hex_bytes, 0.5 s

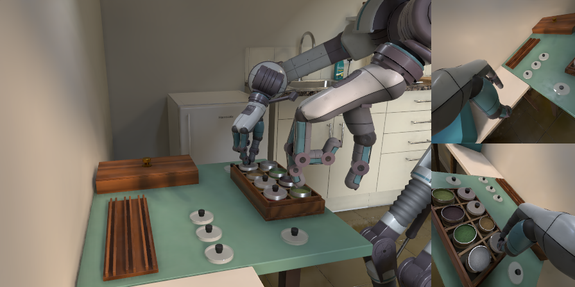R 95 338 1016, 0 100 -1, -72 -1 -70, 2, tips 22 41 153, 25 71 155, 9 55 79. L 163 193 492, 0 100 0, 99 0 -10, 36, tips 21 -19 153, 21 -97 155, 9 -55 92. Base. Camera 1196, 0 28 96, 100 1 0

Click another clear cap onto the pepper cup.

8047FA7C6800800800F217F677581C7E787D81C800800800800800800800800800B28800800800800800800800800800800800800
